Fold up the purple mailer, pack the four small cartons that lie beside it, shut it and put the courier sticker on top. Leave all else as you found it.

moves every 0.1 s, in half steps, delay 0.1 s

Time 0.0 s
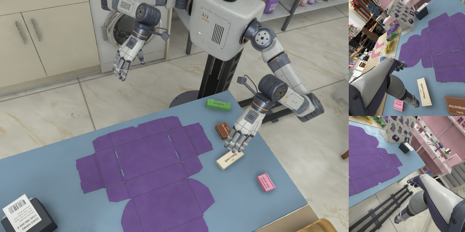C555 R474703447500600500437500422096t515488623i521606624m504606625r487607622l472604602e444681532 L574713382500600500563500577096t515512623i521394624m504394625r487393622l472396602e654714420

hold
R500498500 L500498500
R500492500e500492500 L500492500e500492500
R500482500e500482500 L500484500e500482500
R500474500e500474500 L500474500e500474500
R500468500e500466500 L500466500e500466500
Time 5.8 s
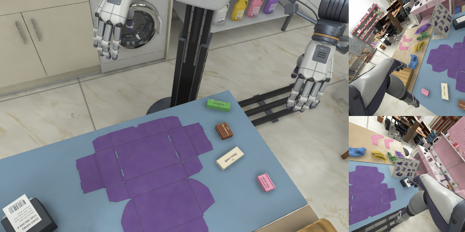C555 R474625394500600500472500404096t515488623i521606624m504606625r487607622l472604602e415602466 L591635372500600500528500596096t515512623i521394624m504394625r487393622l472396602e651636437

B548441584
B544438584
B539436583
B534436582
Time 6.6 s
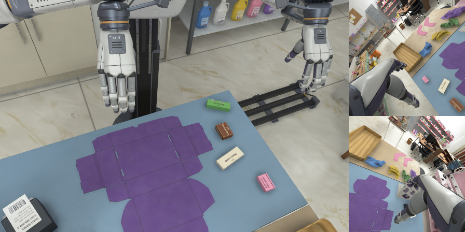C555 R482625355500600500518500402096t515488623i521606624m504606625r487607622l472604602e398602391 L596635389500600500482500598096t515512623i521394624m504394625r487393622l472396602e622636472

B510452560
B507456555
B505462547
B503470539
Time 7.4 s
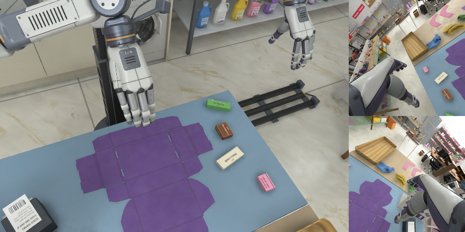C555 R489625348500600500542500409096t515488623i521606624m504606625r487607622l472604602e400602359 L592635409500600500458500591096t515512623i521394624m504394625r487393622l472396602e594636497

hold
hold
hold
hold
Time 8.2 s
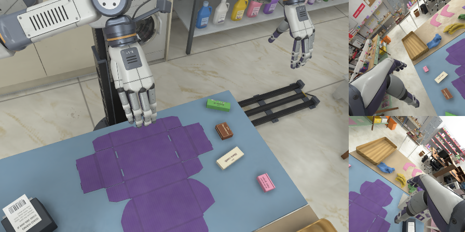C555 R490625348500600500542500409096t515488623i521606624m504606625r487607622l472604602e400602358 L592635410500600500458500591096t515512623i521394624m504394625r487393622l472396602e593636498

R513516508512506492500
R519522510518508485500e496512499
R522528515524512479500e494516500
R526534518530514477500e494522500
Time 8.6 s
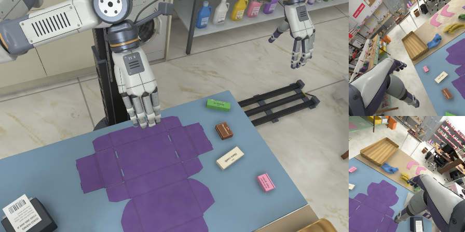C555 R493628350508599509539506408096t515488623i521606624m504606625r487607622l472604602e400605358 L592635410500600500458500591096t515512623i521394624m504394625r487393622l472396602e593636498

R532538525537518472500e494530500
R535540528544524469500e492536501
R539540531552530467500e488540502
R541538532559534464500e491542503
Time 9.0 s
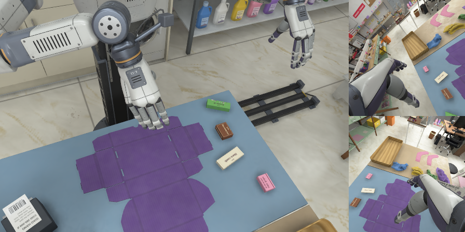C555 R501636357530589533528525407096t515488623i521606624m504606625r487607622l472604602e399610358 L592635410500600500458500591096t515512623i521394624m504394625r487393622l472396602e593636498

R541534532568538463500e485546505
R540532530575544465500e486552507
R538528525582550467500e484552510
R536528519590554468500e479552512
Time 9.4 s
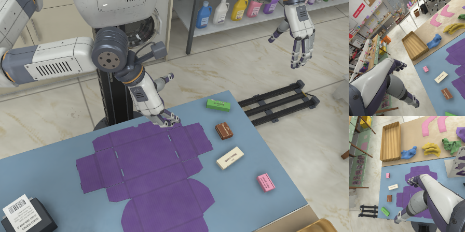C555 R510641364562555556514562423096t515488623i521606624m504606625r487607622l472604602e396619359 L592635410500600500458500591096t515512623i521394624m504394625r487393622l472396602e593636498

R533524509596558470500e478554514
R527522499603562474500e476554517
R521524486611564477500e478558521
R513530472616566480500e475556524
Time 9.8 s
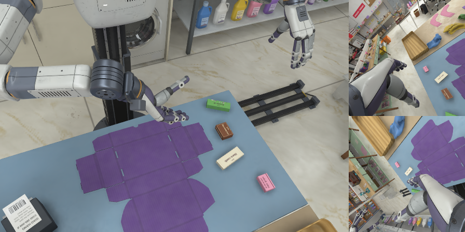C555 R518644365590503544508597476096t515488623i521606624m504606625r487607622l472604602e392630362 L592635410500600500458500591096t515512623i521394624m504394625r487393622l472396602e593636498

R505538460619568483500e473554526
R493548451622568484500e472554529
R485560446624568484500e470550530
R475572441624566484500
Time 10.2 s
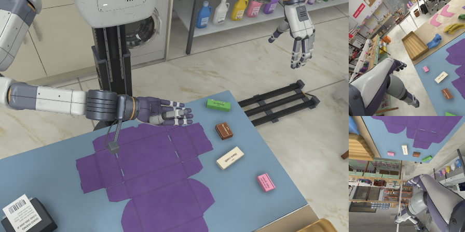C555 R519651354597478486526583550096t515488623i521606624m504606625r487607622l472604602e387641367 L592635410500600500458500591096t515512623i521394624m504394625r487393622l472396602e593636498

R463584439626566483500
R451592441621566482500
R443602448619566481500
R435610453613566479500
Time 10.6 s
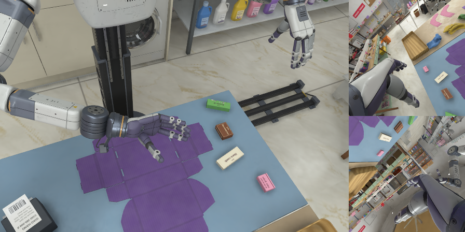C555 R512667341579499438560526576096t515488623i521606624m504606625r487607622l472604602e381650373 L592635410500600500458500591096t515512623i521394624m504394625r487393622l472396602e593636498

R429616462609566478500e472540542
R423618468602566476500e471530538
R420612478591566476500e472524535
R414610486583564477500e473520533
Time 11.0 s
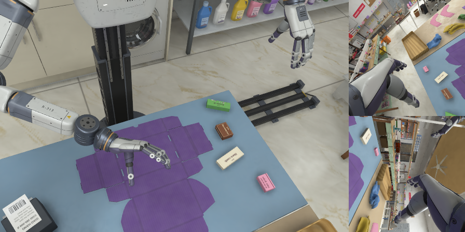C555 R496692332549546426587467537096t515488623i521606624m504606625r487607622l472604602e375657381 L592635410500600500458500591096t515512623i521394624m504394625r487393622l472396602e593636498

R413606495575564479500e475518532
R415600500567562480500e478514529
R420590507557558482500e480512526
R423582510550554484500e481510524
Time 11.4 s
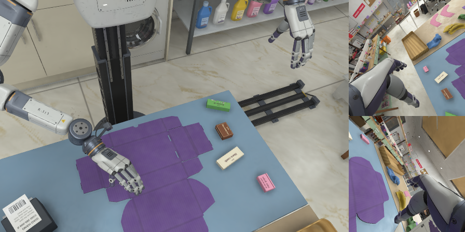C555 R476717331527580446580450466096t515488623i521606624m504606625r487607622l472604602e370661388 L592635410500600500458500591096t515512623i521394624m504394625r487393622l472396602e593636498

R430572512541548485500e484510521
R437562514534544488500e488508519
R445550513527538492500e489506517
R458538513521530494500e491504512
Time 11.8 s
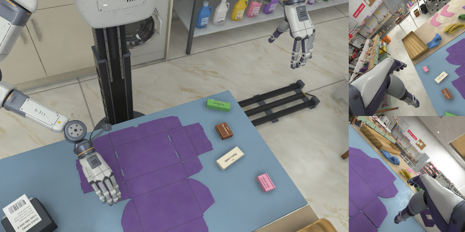C555 R462732335520590462557458430096t515488623i521606624m504606625r487607622l472604602e366663393 L592635410500600500458500591096t515512623i521394624m504394625r487393622l472396602e593636498

R467528510515522495500e494502508
R479518507509514497500
R490508501
hold
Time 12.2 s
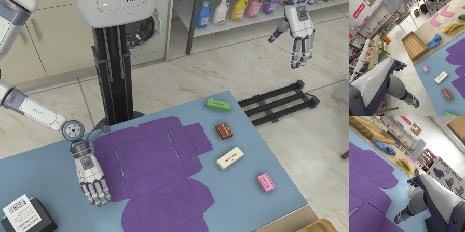C555 R455737336518593469545464418096t515488623i521606624m504606625r487607622l472604602e365663395 L592635410500600500458500591096t515512623i521394624m504394625r487393622l472396602e593636498

R500500500
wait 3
L501504497500498500500
L500512489497494499500
L498522477496486499500e499510496
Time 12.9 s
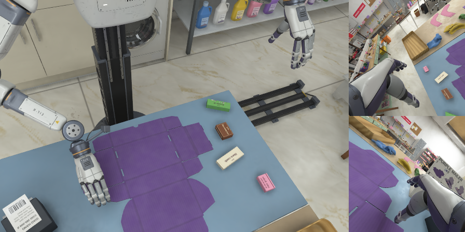C555 R455737337518593469546464419096t515488623i521606624m504606625r487607622l472604602e365664395 L592635410500600500457500590096t515512623i521394624m504394625r487393622l472396602e593636498

L496534465491480499500e497512491
L495544455487474498500e495514487
L489554446482470498500e493522486
L485560440478470497500e492524484
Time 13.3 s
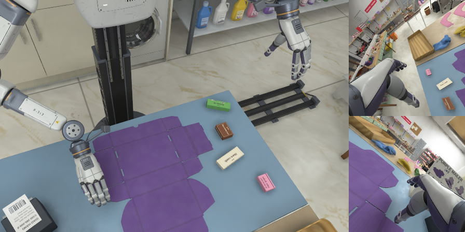C555 R455737336518593469546464419096t515488623i521606624m504606625r487607622l472604602e365664395 L592643402502600493444507582096t515512623i521394624m504394625r487393622l472396602e592638496

L490586429477468500500e487534481
L500616422477470500500e484540478
L500640422478474499500e479546478
L485652427478482497500e477548478
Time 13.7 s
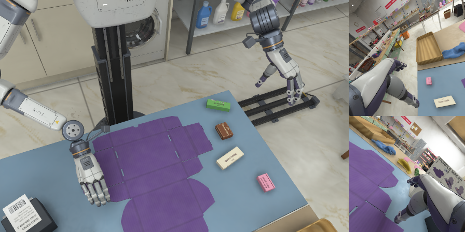C555 R455737336518593469546464419096t515488623i521606624m504606625r487607622l472604602e365663395 L591662387505597478428519567096t515512623i521394624m504394625r487393622l472396602e590644492

L467660437477492495500e474548480
L450666450481502494500e472546480
L437666467485510495500e472544482
L421662481488518496500e471542485
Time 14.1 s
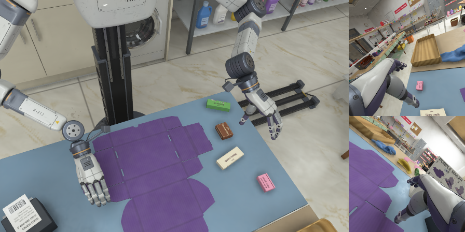C555 R455737336518593469546464419096t515488623i521606624m504606625r487607622l472604602e365663395 L583694374509593465426529560096t515512623i521394624m504394625r487393622l472396602e585654487

L413650495490524497500e472538487
L409636507496526499500e474534488
L411618517498526501500e478528491
L419596523499526503500e481524494
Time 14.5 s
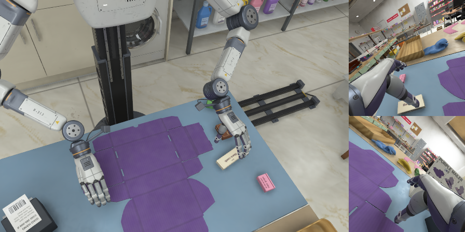C555 R455737336518593469546464419096t515488623i521606624m504606625r487607622l472604602e365664395 L565723373504591460437534570096t515512623i521394624m504394625r487393622l472396602e579662484

L435574521499522503500e484516497
L455552518501516504500e489512498
L476526509e495506498
hold
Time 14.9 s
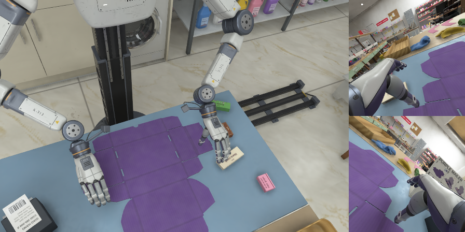C555 R455737336518593469546464419096t515488623i521606624m504606625r487607622l472604602e365663395 L553737377497591459447533578096t515512623i521394624m504394625r487393622l472396602e576666483

hold
hold
L501500502
R500504500t500503501i500497501m500496500r500496500l500498501 L501504502t500497501i500503501m500504500r500504500l500502501
R500538500t500512501i500488501m500488500r500488500l500491505 L500538500t500489501i500512501m500512500r500512500l500509505
